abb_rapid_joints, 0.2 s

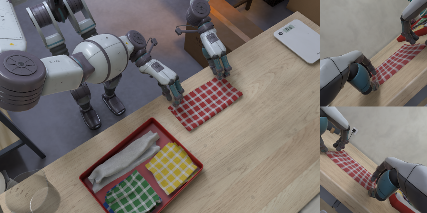R joints 121 13 -121 122 14 -91 116, 640 131 887, 48 1 -88, 86 17 47, 25, tips 22 35 153, 30 80 154, 6 81 155. L joints 83 84 -84 129 -6 -40 85, 650 351 888, 49 0 -87, -86 18 -48, 24, tips 22 -36 153, 30 -80 154, 6 -81 154. Torso joints 429. Base. Camera 1067 -233 1790, -41 29 -87, 58 81 0
T_ROB_R: MoveAbsJ [121.0,12.8,-120.9,121.7,14.1,-90.7,115.6], vmax, fine, tool0;
T_ROB_R: g_MoveTo 24.7;
T_ROB_R: Set_thumb [21.6,35.4,153.3];
T_ROB_R: Set_index [29.8,80.4,154.2];
T_ROB_R: Set_middle [5.6,80.7,154.6];
T_ROB_L: MoveAbsJ [83.4,83.5,-83.6,129.4,-6.0,-40.0,85.2], vmax, fine, tool0;
T_ROB_L: g_MoveTo 24.4;
T_ROB_L: Set_thumb [21.5,-35.8,153.1];
T_ROB_L: Set_index [29.6,-80.4,154.4];
T_ROB_L: Set_middle [6.0,-80.8,154.3];
Set_torso [429.3];
Set_base [0.0,0.0,0.0];

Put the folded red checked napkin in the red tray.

T_ROB_R: MoveAbsJ [121.2,12.8,-120.2,123.3,16.0,-91.4,115.7], vmax, fine, tool0;
T_ROB_R: g_MoveTo 24.2;
T_ROB_R: Set_thumb [21.5,35.5,153.0];
T_ROB_R: Set_index [29.8,80.2,154.2];
T_ROB_R: Set_middle [5.5,80.6,154.6];
T_ROB_L: MoveAbsJ [83.6,84.9,-83.8,131.2,-3.2,-40.3,83.5], vmax, fine, tool0;
T_ROB_L: Set_thumb [21.2,-35.3,153.5];
T_ROB_L: Set_index [29.7,-80.8,154.5];
T_ROB_L: Set_middle [6.0,-80.7,154.4];
